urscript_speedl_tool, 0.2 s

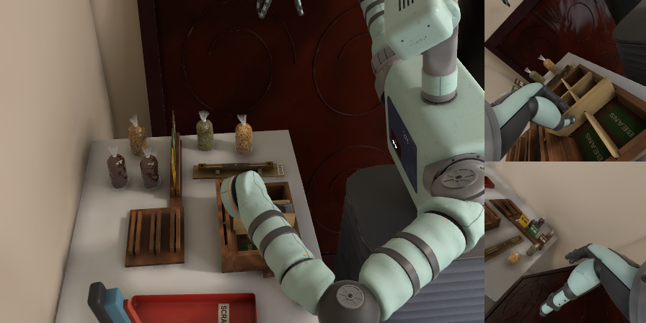R 98 575 1247, 0 100 0, -100 0 -9, 81, tips 13 -10 103, 18 89 104, 3 90 105. L 26 840 792, 10 99 3, 9 2 -100, 0, tips 12 -31 104, 15 -43 105, 4 -43 106. Base. Camera 923, 0 65 76, 100 0 0

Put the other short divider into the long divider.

speedl(in_tool([0.000, 0.000, 0.000, 0.00, 0.00, 0.00]), a=5) # right
rq_move(0) # right
set_thumb([0.000, 0.000, 0.000]) # right
set_index([0.000, 0.000, 0.000]) # right
set_middle([0.000, 0.000, 0.000]) # right
speedl(in_tool([-0.007, 0.002, 0.068, 0.00, -0.02, -0.02]), a=5) # left
rq_move(255) # left
set_thumb([0.004, -0.019, -0.013]) # left
set_index([-0.001, 0.024, -0.015]) # left
set_middle([0.000, 0.007, -0.005]) # left
set_base([0.000, 0.000, 0.00])
